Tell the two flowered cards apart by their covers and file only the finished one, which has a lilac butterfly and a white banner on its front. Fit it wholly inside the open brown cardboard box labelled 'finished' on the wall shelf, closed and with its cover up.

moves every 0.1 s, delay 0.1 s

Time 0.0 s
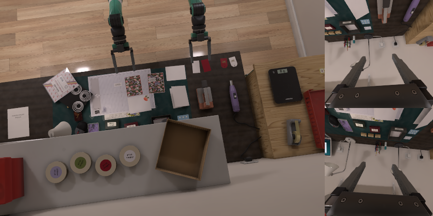C581 R450792344512554417599500515080e434772455 L549792359512554417599500515080e532772469

hold
B498504500
B494513500
B488526500
B482538500
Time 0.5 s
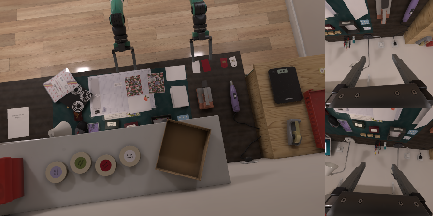C581 R453792346512554417599500515080e436772456 L552792361512554417599500515080e534772471

B477548499
B474554499
B473557500
B474556500
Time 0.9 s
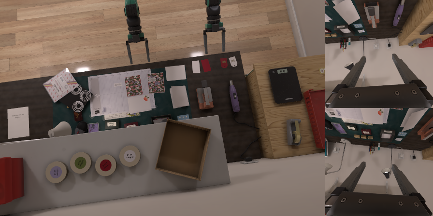C581 R472792359512554417599500515080e453772467 L571792374512554417599500515080e552772482

B476551500
B480542499
B485531499
B491519500
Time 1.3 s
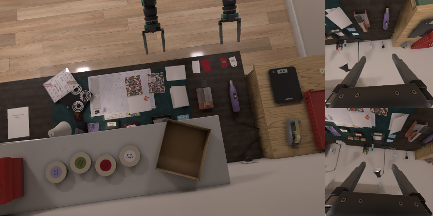C581 R491792372512554417599500514080e473772481 L590792386512554417599500515080e572772495

hold
hold
hold
hold
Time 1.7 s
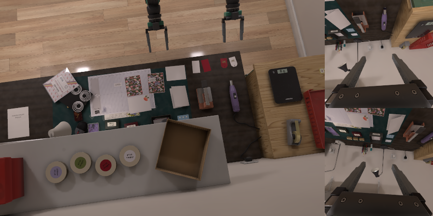C581 R493792374512554417599500515080e477772484 L592792388512554417599500515080e576772498

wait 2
R500502500 L500502500
R500505500e500505500 L500505500e500505500
R500511500e500511500 L500511500e500511500
R500518500e500519500 L500518500e500519500
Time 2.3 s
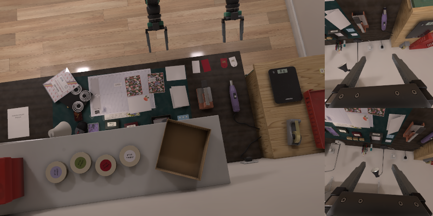C581 R493792374512554417599500515080e477772484 L592793388512554417599500515080e576772498

R500524500e500524500 L500524500e500524500
R500530500e500527501 L500530500e500527501
R500534500e500528501 L500534500e500528501
R500533500e500529501 L500533500e500529501
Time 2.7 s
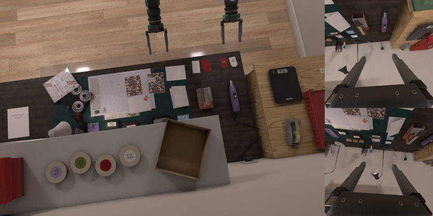C581 R493799374512554417599500515080e477778484 L592799388512554417599500515080e576778498

R500532500e500529501 L500532500e500529501
R500529500e500529500 L500529500e500529500
R500529500e500529500 L500528500e500529500
R500529500e500529500 L500529500e500529500
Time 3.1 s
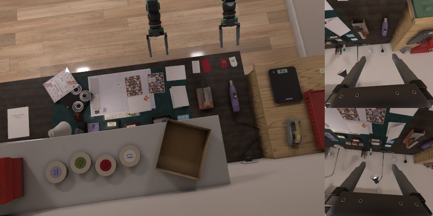C581 R493809374512554417599500515080e477787484 L592809388512554417599500515080e576787499

R500528500e500529500 L500528500e500529500
R500529500e500529500 L500529500e500529500
R500528500e500529500 L500528500e500529500
R500529500e500529500 L500529500e500529500
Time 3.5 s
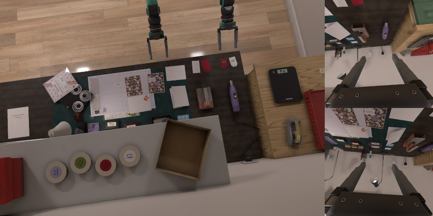C581 R493818374512554417599500515080e477796484 L592818388512554417599500515080e576796499

R500528500e500529500 L500528500e500529500
R500529500e500529500 L500529500e500529500
R500529500e500529500 L500529500e500529500
R500529500e500529500 L500529500e500529500
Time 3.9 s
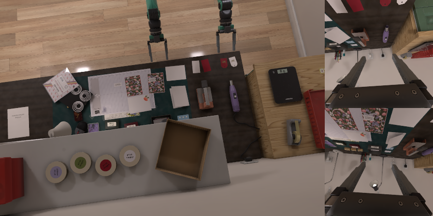C581 R493827374512554417599500515080e477805484 L592827388512554417599500515080e576805499

R500529500e500529500 L500529500e500529500
R500528500e500529500 L500528500e500529500
R500529500e500529500 L500529500e500529500
R500528500e500529500 L500528500e500529500
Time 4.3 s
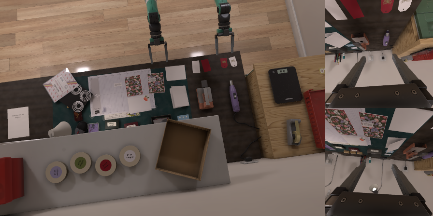C581 R493836374512554417599500515080e477814484 L592836388512554417599500515080e576814499

R500528500e500529500 L500528500e500529500
R500528500e500529500 L500528500e500529500
R500526500e500529499 L500526500e500529499
R500521500e500527499 L500521500e500527499
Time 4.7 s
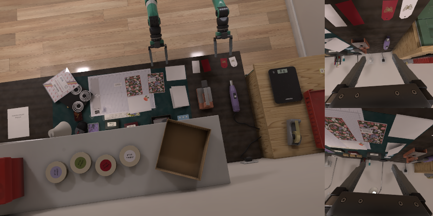C581 R493845374512554417599500515080e477823484 L592845388512554417599500515080e576823499

R500515500e500520499 L500515500e500520499
hold
hold
hold
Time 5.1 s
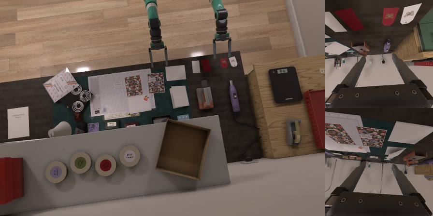C581 R493850374512554417599500515080e477830484 L592850388512554417599500515080e576830498

hold
R499509496502508488480
R498516492504517476460
R497522489506524466500
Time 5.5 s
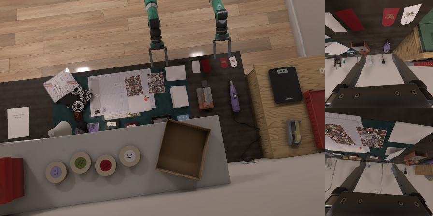C581 R493851373512554417599498513080e477830484 L592851388512554417599500515080e576830498

R497524488507527462460
R497525487507528460461
R497526487507529460460
R496526487507529460470
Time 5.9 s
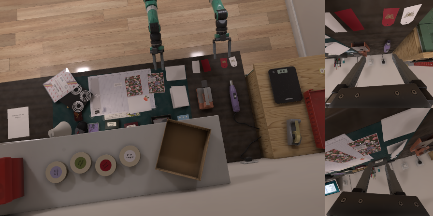C581 R493858370511556418591462486030e477829481 L592851388512554417599500515080e576830498

R496526487507529460500
R496526488507530461500
R496526488507530461500
R497525487508530461500
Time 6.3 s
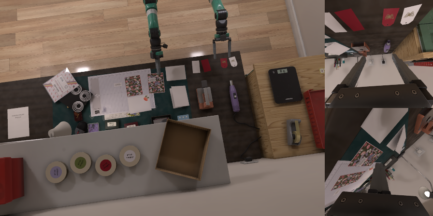C581 R492866366510558419559431458000e478827476 L592851388512554417599500515080e576830498

R497524488508529463500
R498517491506522473500
hold
hold
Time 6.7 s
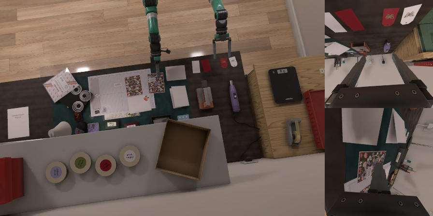C581 R491873362508561421514421440000e478824470 L592851388512554417599500515080e576830498

R500502500
hold
hold
R499508497500500499500
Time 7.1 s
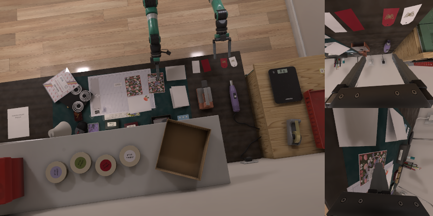C581 R491874361508562422507421439000e478823469 L592851388512554417599500515080e576830498

R499516495
R498520494
R499519498
R498513512
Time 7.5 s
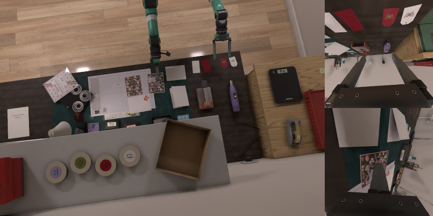C581 R490878360508562422506421439000e478822467 L592851388512554417599500515080e576830498

R497507526
R495506539500500500500
R494506547
R494506548
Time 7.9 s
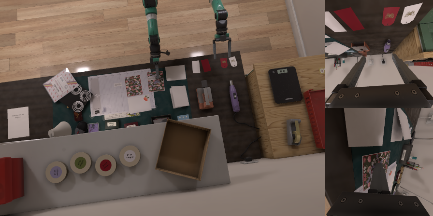C581 R489880364508560421506420440000e478825472 L592851388512554417599500515080e576830498

R494506549
R494506549
R494505548
R496500537
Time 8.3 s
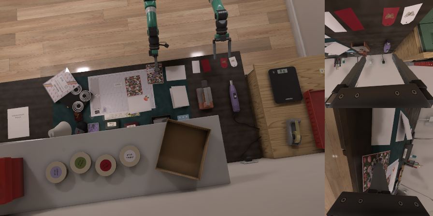C581 R487880378508560420506420441000e476831487 L592851388512554417599500515080e576830498

R497493525
R498482516499500500500
R499473512495500500500
R499477510
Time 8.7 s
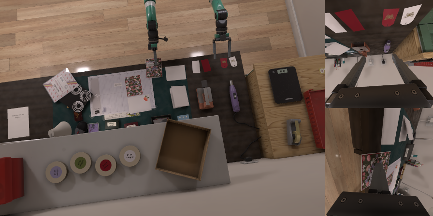C581 R486878387508560421506420440000e475833496 L592851388512554417599500515080e576830498

R500486507496500500500
hold
hold
hold
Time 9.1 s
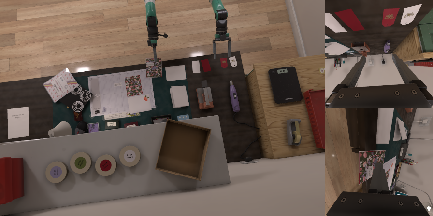C581 R486873390508557418506418444000e474834501 L592851388512554417599500515080e576830498

hold
R496497515492500498513
R491493530484501497527
R487490545478502497500
